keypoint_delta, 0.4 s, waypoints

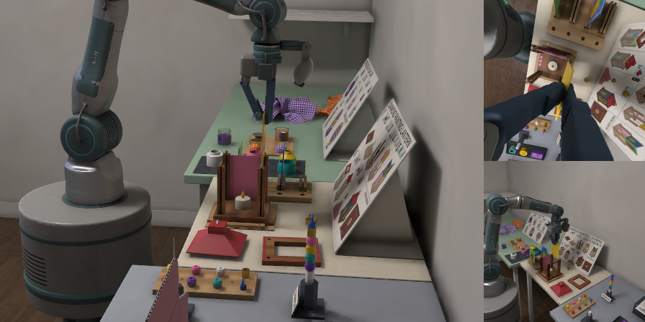R 60 388 1551, -1 100 -1, 99 1 -10, 2. Base. Camera 637, 0 30 95, 100 -1 0

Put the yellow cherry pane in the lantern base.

R500567501506501497497501498 B500500500
